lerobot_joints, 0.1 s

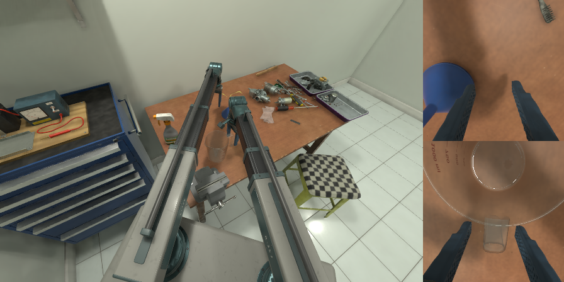R joints -23 74 139 0 -90 69, 615 74 834, 0 0 -100, 72 70 0, 60. L joints 5 192 233 0 -90 -5, 875 241 834, 0 0 -100, 0 100 0, 50. Torso joints 584. Camera 35 22 1529, 60 17 -78, 28 -96 0
{"right_j1.pos": -23.5, "right_j2.pos": 74.2, "right_j3.pos": 139.0, "right_j4.pos": -0.2, "right_j5.pos": -89.8, "right_j6.pos": 69.4, "right_grip.pos": 75, "left_j1.pos": 4.9, "left_j2.pos": 191.7, "left_j3.pos": 233.1, "left_j4.pos": -0.1, "left_j5.pos": -89.7, "left_j6.pos": -4.9, "left_grip.pos": 63, "t1.pos": 583.9}

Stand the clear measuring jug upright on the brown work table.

{"right_j1.pos": -23.5, "right_j2.pos": 73.2, "right_j3.pos": 138.0, "right_j4.pos": -0.3, "right_j5.pos": -89.4, "right_j6.pos": 69.4, "right_grip.pos": 25, "left_j1.pos": 4.9, "left_j2.pos": 191.7, "left_j3.pos": 233.1, "left_j4.pos": -0.1, "left_j5.pos": -89.6, "left_j6.pos": -4.9, "left_grip.pos": 63, "t1.pos": 583.8}
